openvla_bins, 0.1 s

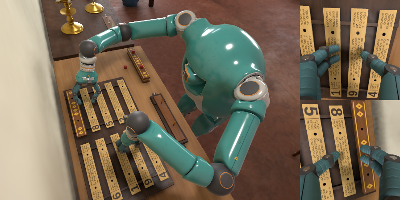R -292 1 857, -19 88 43, -88 4 -46, 41, tips 0 -30 145, 12 29 147, -12 29 147. L -79 186 772, -18 50 85, 91 -25 34, 42, tips 0 30 145, 12 -29 146, -12 -29 146. Base. Camera 793, 11 -59 -80

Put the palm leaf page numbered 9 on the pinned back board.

128 128 128 128 128 128 85 128 128 128 128 128 128 128 128 128 132 132 130 122 131 125 86 128 128 128 128 128 128 128 128 128 128 128 128
